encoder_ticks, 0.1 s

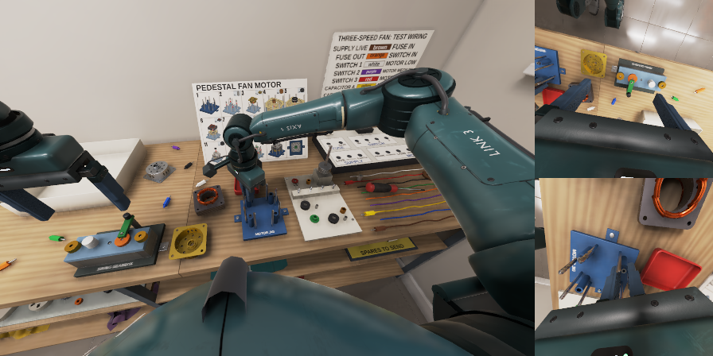R joints 98 14 -108 91 -82 74 -46, 452 -13 67, 1 0 -100, 87 50 0, 15. L joints 124 67 -103 127 112 -97 59, 334 260 230, 0 0 -100, 0 100 0, 110. Torso joints 384. Base. Head -10 45. Camera 109 -13 474, 70 -12 -71, -17 -99 0
3164,2206,817,3078,1111,2889,1528,15,3463,2813,875,3492,3318,946,2724,110,384,0,0,2048,1940,2560

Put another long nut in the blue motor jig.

3175,2210,824,3083,1119,2898,1527,22,3463,2813,875,3493,3318,946,2724,110,384,0,0,2048,1941,2560
